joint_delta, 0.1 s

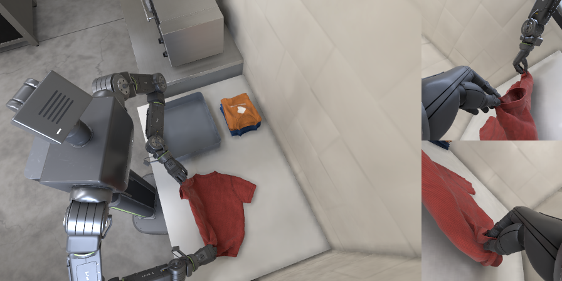R joints -24 46 -10 99 -101 15 135, 384 -304 67, 27 13 -95, 85 43 30, 0, tips 11 34 105, 18 42 105, 1 41 106, -10 38 102, -23 40 92. L joints 16 44 -89 132 -42 -43 68, 261 -30 189, 34 -40 -85, -55 65 -52, 0, tips 14 -38 105, 19 -45 106, 2 -39 106, -10 -38 102, -23 -40 91. Torso joints 897. Base. Camera 441 -277 1208, -4 40 -92, 100 -1 -5

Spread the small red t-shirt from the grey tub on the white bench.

R510485521532436526561500t504526488i498485493m502491495r500501500l500500500 L576538502549598510474500t502475488i497517492m502507496r500500500l500499500 B500500500
